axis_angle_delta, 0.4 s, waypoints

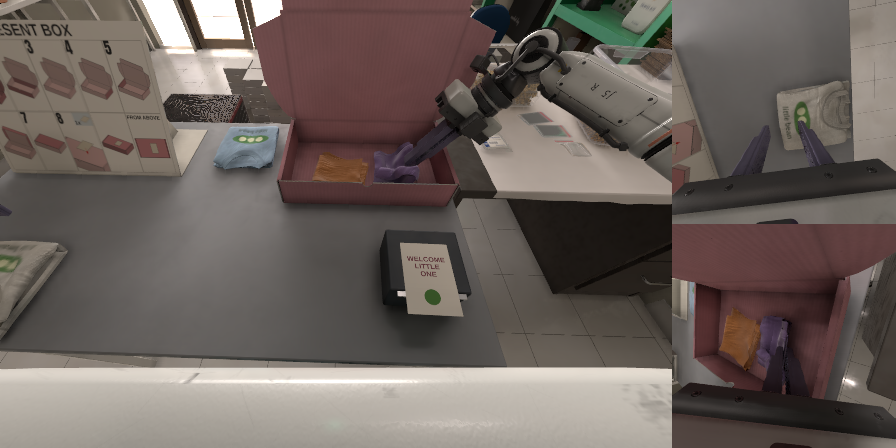R 589 -178 845, 6 54 -84, -1 -84 -54, 6. L 372 590 892, 0 -1 -100, -100 5 0, 51. Base. Head 0 55. Camera 142 0 1221, 57 0 -82, 0 -100 0

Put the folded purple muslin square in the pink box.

right position: 0.0 -1.0 -1.0; rotation: 0.95 -0.30 0.02 1.0; gripper: 0.4
left position: 0.1 0.0 0.0; rotation: 0.27 0.53 0.80 0.4
base: 0.0 0.0 0.0
